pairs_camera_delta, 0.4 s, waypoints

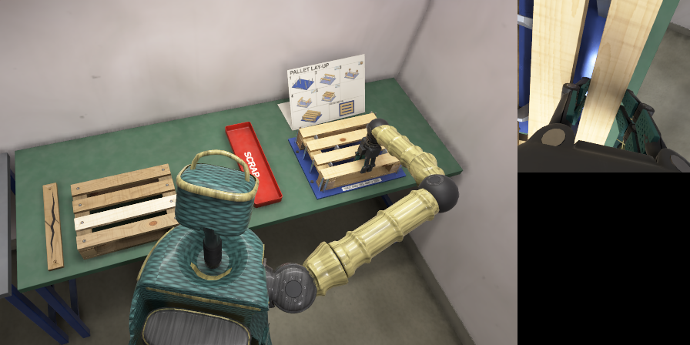R 463 -39 1868, -6 58 81, 33 78 -54, 54. Base. Camera 1568, 7 -58 -81

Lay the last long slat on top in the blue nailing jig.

position x=+0 y=+1 z=+1 rotation rx=-0.5 ry=-0.2 rz=+0.0 grip=+13 | base forward=+0 left=+0 turn_left=+0.0
